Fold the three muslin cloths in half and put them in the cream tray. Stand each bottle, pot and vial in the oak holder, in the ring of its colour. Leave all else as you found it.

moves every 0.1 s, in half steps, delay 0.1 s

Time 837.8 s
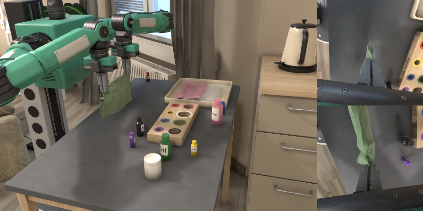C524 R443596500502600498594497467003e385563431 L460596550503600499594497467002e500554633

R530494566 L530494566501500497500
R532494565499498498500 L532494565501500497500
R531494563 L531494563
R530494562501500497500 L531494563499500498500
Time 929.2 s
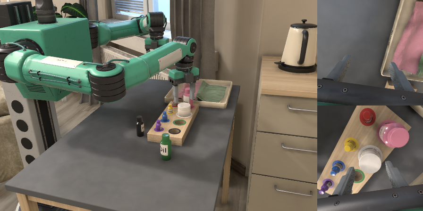C524 R518615516500600499590501544062e456570447 L492602598500600500595499470079e468567686

R494496487502504499500
R491492475500506500500
R487490465500510500500
R483486454500514500500
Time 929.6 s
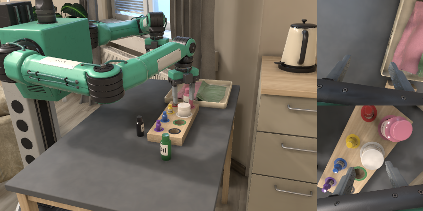C524 R517614512500600500591500541062e455570444 L492602598500600500595499470079e468567686

R479484445500518500500
R476484432502522499500
R475486423502524499500
R473490420500524500500
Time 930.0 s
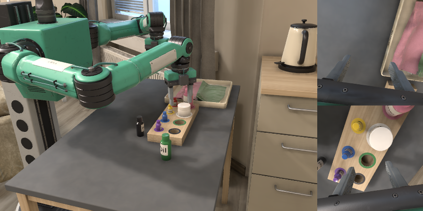C524 R513612500501600500596499527062e449569435 L492602598500600500595499470079e468567686

R473494420500526500500
R473496420500526500500
R473498420500526500500
R474500419500528500500
